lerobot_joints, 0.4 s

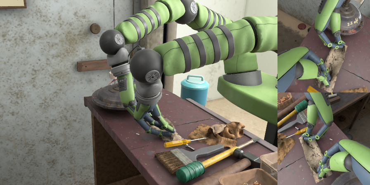R joints -17 66 -3 47 7 77 -13, 677 25 28, -68 1 -73, 59 59 -55, 0, tips 15 36 146, 23 46 144, 6 46 145. L joints -1 63 9 45 -7 87 -29, 689 158 28, -68 12 -73, -48 69 55, 0, tips 15 -34 146, 23 -45 144, 6 -46 144. Torso joints 391. Camera 1099 760 430, -43 -82 -37, -89 45 2
{"right_j1.pos": -16.8, "right_j2.pos": 66.2, "right_j3.pos": -2.6, "right_j4.pos": 46.6, "right_j5.pos": 7.0, "right_j6.pos": 77.3, "right_j7.pos": -12.5, "right_grip.pos": 0, "right_thumb_x.pos": 14.8, "right_thumb_y.pos": 36.0, "right_thumb_z.pos": 145.5, "right_index_x.pos": 22.8, "right_index_y.pos": 46.3, "right_index_z.pos": 144.1, "right_middle_x.pos": 6.4, "right_middle_y.pos": 46.5, "right_middle_z.pos": 144.7, "left_j1.pos": -0.5, "left_j2.pos": 62.6, "left_j3.pos": 8.6, "left_j4.pos": 45.4, "left_j5.pos": -7.1, "left_j6.pos": 86.9, "left_j7.pos": -28.8, "left_grip.pos": 0, "left_thumb_x.pos": 14.6, "left_thumb_y.pos": -34.1, "left_thumb_z.pos": 145.7, "left_index_x.pos": 23.5, "left_index_y.pos": -45.1, "left_index_z.pos": 144.4, "left_middle_x.pos": 5.8, "left_middle_y.pos": -45.7, "left_middle_z.pos": 144.1, "t1.pos": 391.2}

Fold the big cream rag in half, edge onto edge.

{"right_j1.pos": -16.7, "right_j2.pos": 66.7, "right_j3.pos": -2.5, "right_j4.pos": 45.9, "right_j5.pos": 7.2, "right_j6.pos": 78.1, "right_j7.pos": -12.3, "right_grip.pos": 0, "right_thumb_x.pos": 15.2, "right_thumb_y.pos": 44.7, "right_thumb_z.pos": 144.7, "right_index_x.pos": 21.8, "right_index_y.pos": 42.7, "right_index_z.pos": 142.3, "right_middle_x.pos": 6.0, "right_middle_y.pos": 42.6, "right_middle_z.pos": 143.6, "left_j1.pos": -0.5, "left_j2.pos": 62.8, "left_j3.pos": 8.6, "left_j4.pos": 45.3, "left_j5.pos": -7.0, "left_j6.pos": 87.3, "left_j7.pos": -28.6, "left_grip.pos": 0, "left_thumb_x.pos": 15.6, "left_thumb_y.pos": -42.3, "left_thumb_z.pos": 144.9, "left_index_x.pos": 21.8, "left_index_y.pos": -39.6, "left_index_z.pos": 141.9, "left_middle_x.pos": 5.6, "left_middle_y.pos": -43.4, "left_middle_z.pos": 143.0, "t1.pos": 391.2}
